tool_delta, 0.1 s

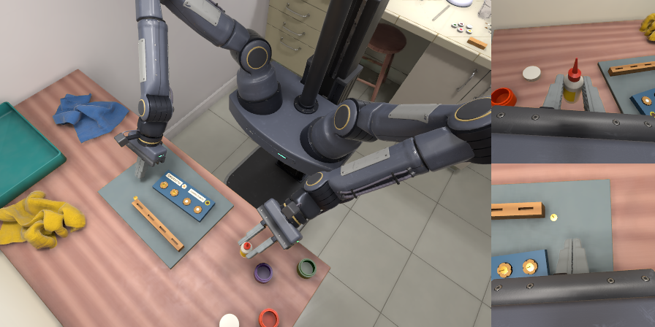R -272 791 420, -32 86 -40, -78 0 63, 0. L 43 704 181, -76 44 -48, -54 0 84, 26. Base. Camera 841, 5 86 50, 100 -5 0

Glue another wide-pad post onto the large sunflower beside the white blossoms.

R502460483503500495501 L500500500500500500497 B500500500
